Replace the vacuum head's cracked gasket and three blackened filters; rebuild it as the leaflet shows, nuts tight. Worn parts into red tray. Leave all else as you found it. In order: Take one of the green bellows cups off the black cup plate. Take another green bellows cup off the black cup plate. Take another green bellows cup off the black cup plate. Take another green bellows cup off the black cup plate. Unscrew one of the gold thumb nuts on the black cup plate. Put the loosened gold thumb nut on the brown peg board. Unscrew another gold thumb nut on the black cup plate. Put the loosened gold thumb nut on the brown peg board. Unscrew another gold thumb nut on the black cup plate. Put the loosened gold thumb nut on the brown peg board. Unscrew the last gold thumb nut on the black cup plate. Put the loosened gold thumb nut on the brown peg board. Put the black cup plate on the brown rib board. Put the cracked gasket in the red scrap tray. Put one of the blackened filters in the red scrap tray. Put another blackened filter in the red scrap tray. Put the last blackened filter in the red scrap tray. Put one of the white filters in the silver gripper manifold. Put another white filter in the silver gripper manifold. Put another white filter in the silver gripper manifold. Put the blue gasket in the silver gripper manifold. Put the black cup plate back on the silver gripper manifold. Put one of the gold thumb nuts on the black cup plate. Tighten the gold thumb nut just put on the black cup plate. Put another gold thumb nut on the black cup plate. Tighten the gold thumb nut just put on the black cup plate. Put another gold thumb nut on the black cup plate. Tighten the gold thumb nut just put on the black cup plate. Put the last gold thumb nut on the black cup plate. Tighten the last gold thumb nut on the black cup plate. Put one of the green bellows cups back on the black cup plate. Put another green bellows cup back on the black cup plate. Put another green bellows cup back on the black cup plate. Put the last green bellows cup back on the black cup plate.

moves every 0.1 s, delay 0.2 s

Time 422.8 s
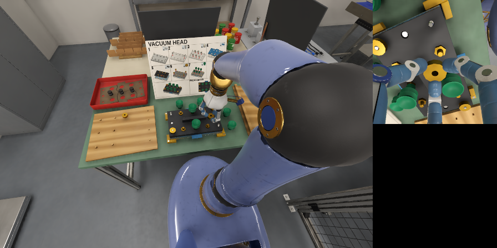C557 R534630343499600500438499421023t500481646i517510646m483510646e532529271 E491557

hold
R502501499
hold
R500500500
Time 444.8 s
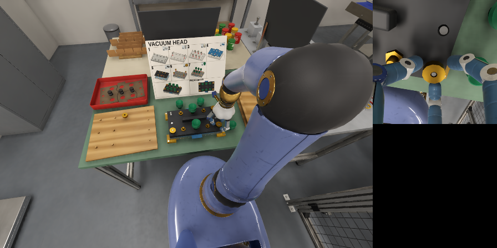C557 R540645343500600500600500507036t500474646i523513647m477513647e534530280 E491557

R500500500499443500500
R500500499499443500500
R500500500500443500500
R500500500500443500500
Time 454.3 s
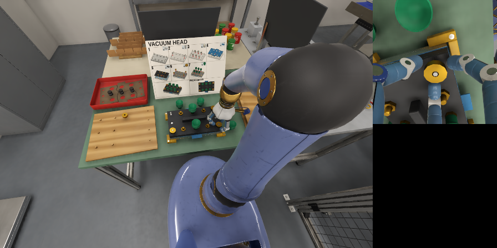C557 R540645342500600500453500412036t500474647i522513647m477512647e534530280 E491557

hold
hold
Rt500504500i497498500m504498500
Rt500506500i495497500m506497500
Rt500506500
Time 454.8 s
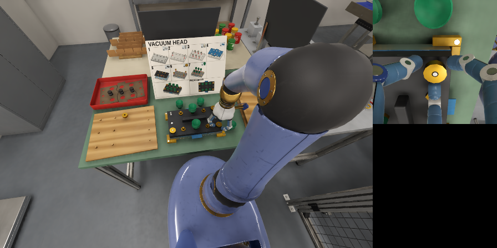C557 R540645342500600500462500407035t500474647i522513647m478512647e534530280 E491557

Rt500506500i495497500m506497500
Ri497498499m501500499
Rt500512495i486492493m515491492
Rt500522488i473485482m528484481
Rt500526484i469482477m532481476
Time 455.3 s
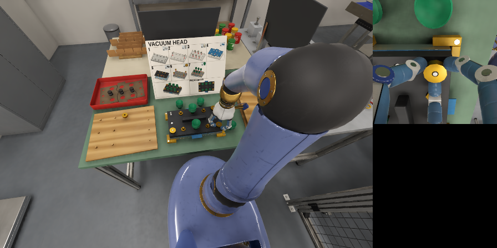C557 R540645342500600500462500407024t500481648i518510647m482510647e534530280 E491557

R500499500500503500500t500520488i475486483m527484482
R500499500500520500500
R500499500500539500500t500521488i473486482m528483480
R500499500500548500500t500522488i471486481m529482479
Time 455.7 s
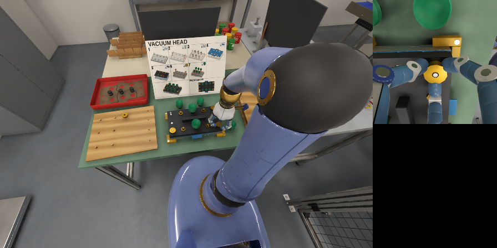C557 R540645342500600500451500413022t500482646i517509646m483510647e534530280 E491557

R500499500500550500500t500525485i468484477m532480475
R500499500500550500500t500527483i465483474m534479472
R500499500500549500500
R500499500500549500500
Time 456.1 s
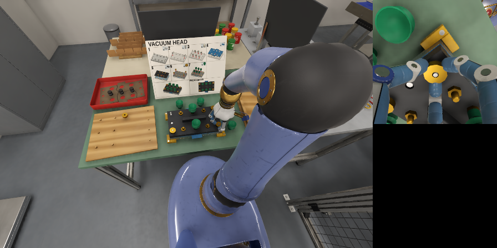C557 R540646342500600500405500468021t500482646i517509646m484510646e534530280 E491557

R500499501501550500500m534478472
R500499501501549500500
R500499501500549501500
R500499501500550501500i464485474
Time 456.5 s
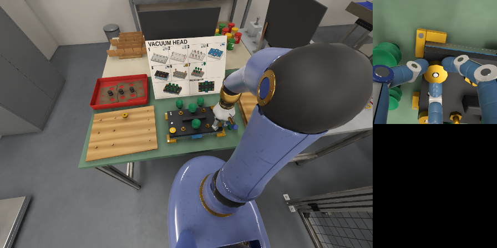C557 R540646342500600500408500540021t500482646i517508646m484510646e534530280 E491557

R500499501500549500500
R500499501500549500500
R501499502500549500500
R501499501500549500500
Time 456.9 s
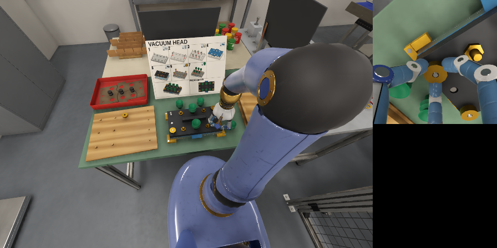C557 R540646342500600500460500592021t500482646i517509646m484510646e534530280 E491557

R501499501501550500500
R501499501501549500500
R501499501500548500500
R502499501500541501500
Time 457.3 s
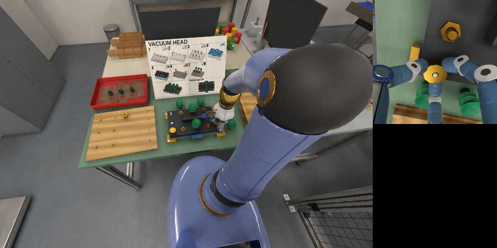C557 R540646342500600500532499595021t500482646i517509646m484510646e534530280 E491557

R502499501500533500500
R502499501500529500500i464486474
R502499501500528500500
R502499500500528500500
